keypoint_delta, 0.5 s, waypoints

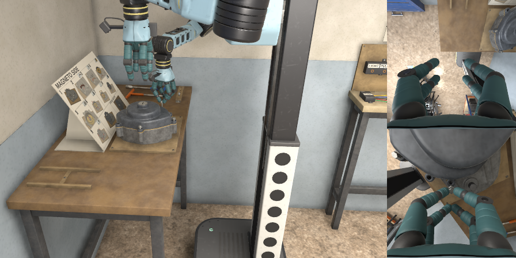R -117 550 1289, 0 100 0, -86 0 52, 6, tips 18 -11 131, 19 11 131, -19 6 130, -19 -6 130. L -138 287 852, 0 100 1, 6 -1 100, 44, tips 19 31 131, 19 -30 131, -19 -31 131, -19 30 131. Base. Camera 1520, 0 47 88, 100 0 0

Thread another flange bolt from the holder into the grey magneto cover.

R497509495495500503505500497t500505499i500493497m500494497r500506497 L500500500500500504500500495t500500500i500500500m500500500r500500500 B500500500
